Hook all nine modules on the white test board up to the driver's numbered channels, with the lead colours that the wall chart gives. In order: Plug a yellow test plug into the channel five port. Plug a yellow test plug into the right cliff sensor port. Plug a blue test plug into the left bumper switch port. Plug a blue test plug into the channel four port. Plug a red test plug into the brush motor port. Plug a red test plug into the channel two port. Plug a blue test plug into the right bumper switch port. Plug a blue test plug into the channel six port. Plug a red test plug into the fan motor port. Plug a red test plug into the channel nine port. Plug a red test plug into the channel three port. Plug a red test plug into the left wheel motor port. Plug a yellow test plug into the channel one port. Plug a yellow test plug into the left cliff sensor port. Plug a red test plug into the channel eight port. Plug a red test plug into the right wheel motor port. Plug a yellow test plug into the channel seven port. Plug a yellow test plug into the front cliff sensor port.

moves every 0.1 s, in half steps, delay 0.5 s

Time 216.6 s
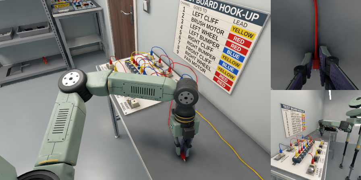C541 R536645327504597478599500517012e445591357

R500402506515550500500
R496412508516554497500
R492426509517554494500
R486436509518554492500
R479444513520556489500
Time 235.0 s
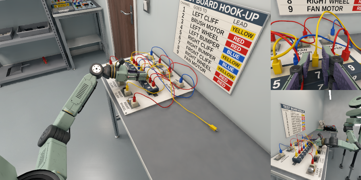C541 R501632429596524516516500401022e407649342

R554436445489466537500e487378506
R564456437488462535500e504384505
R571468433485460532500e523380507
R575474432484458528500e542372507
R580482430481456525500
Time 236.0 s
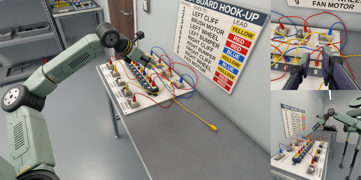C541 R511602408556573539557500418022e401597346

R576492437473454515500
R573494439473452513500
R569500442470452512500
R569502442469452508500
R569502442468450504500
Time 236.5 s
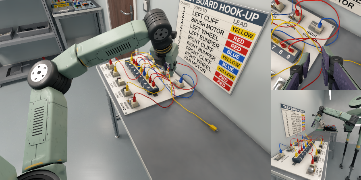C541 R534599389522590538587500450022e437576351

R564504446469450502500
R561508449470450499500
R559516449470448497500
R558528452470448493500
R554544453472450490500
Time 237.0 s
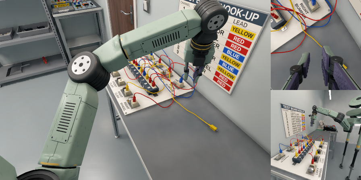C541 R552598374502598517600500491022e468571346

R546562460475454489500
R537582465480462492500
R526588477487470492500e474542529
R514582485492480494500
R504566494496488495500
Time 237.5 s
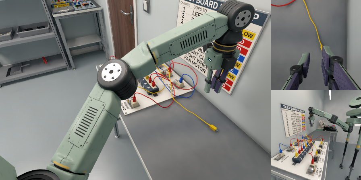C541 R567604361504600491593500536022e484576343

R501550497497494497500
R500534500
R501516502
hold
hold
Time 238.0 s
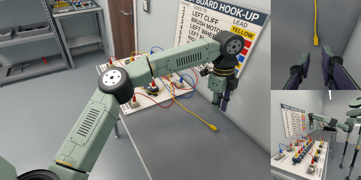C541 R573624355512598482582500557022e480586349

hold
R497518499500498500500
R496540499503494501500
R496560501
R497566499500498500500
R500556500
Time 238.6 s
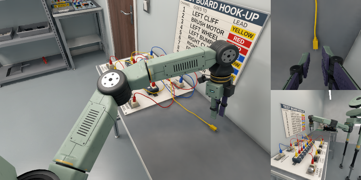C541 R573628355513597481581500558022e479589350

R500544500
R500526500
R500516500
hold
R500502500
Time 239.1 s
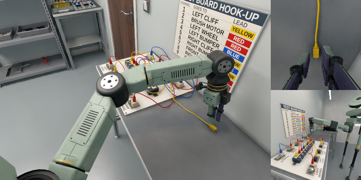C541 R573640355513598483580500560022e476594353

hold
hold
R500502500500498500478
hold
R500502500500500500500
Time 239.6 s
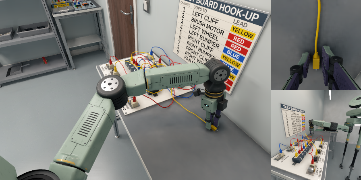C541 R573645355513598483580500560022e476596353

hold
hold
hold
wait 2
R500492500500502500500
R500476500501506502500
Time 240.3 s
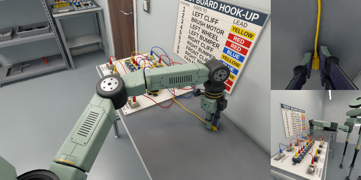C541 R573645355514598483580500561013e476596353

R503454503503512501500
R504434505503520501500
R501416508505530503500
R495402512510538505500
R490402514513546506500
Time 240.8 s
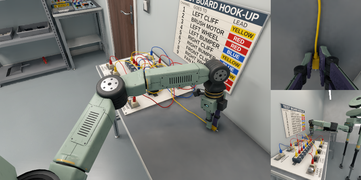C541 R573645355513598483580500560012e476596353

R486406515514552506500
R480420517516554503500
R476430518520554502500
R469442521521552501500
R459448522523552499500
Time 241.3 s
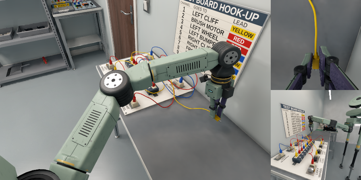C541 R572625357507599485592500539012e484585347

R446456528524550496500
R435460534525548494500
R424466537527544491500
R414470540528540489500e376492525
R409474544527536485500
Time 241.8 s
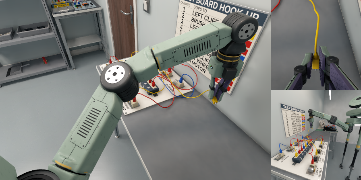C541 R567607361500600498600499496012e484576343

R405478545526532483500
R400484547526530483500
R395486551527528481500
R393490553525526479500
R393492553524524477500
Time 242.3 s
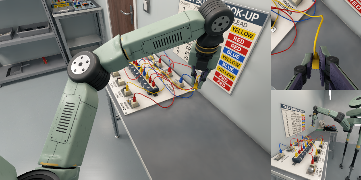C541 R550597370510597521590500456012e459570348

R389494555524524476500e367594478
R391496552522524476500
R390500557521522474500
R390502557521520474500
R389506559519520473500
